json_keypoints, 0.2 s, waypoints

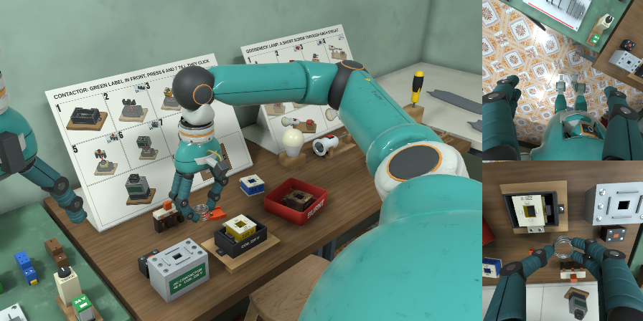R 465 -272 86, 1 0 -100, 37 93 1, 25, tips 0 -21 145, 12 22 146, -12 20 146. L 428 99 276, 0 0 -100, 0 -100 0, 126, tips 0 75 145, 12 -74 147, -12 -74 147. Base. Camera 78 290 557, 41 -77 -48, -89 -47 -1
{"right": {"points": [463.3, -272.2, 205.8, 456.3, -292.6, 85.7, 473.0, -251.0, 86.0], "thumb": [0.0, -21.4, 145.3], "index": [11.5, 21.5, 146.4], "middle": [-11.5, 19.6, 146.4]}, "left": {"points": [428.4, 99.5, 396.3, 428.3, 26.3, 276.3, 428.3, 172.4, 276.2], "thumb": [0.0, 75.1, 145.4], "index": [11.5, -74.1, 146.5], "middle": [-11.5, -74.1, 146.5]}, "base": [0.0, 0.0, 0.000]}

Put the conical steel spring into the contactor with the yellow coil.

{"right": {"points": [418.2, -287.4, 220.7, 413.0, -301.1, 100.7, 424.4, -272.9, 100.8], "thumb": [0.0, -14.7, 143.3], "index": [11.5, 15.0, 144.7], "middle": [-11.5, 16.4, 145.3]}, "left": {"points": [428.1, 99.2, 396.4, 428.1, 26.2, 276.4, 428.0, 172.3, 276.4]}, "base": [0.1, 0.0, 0.000]}
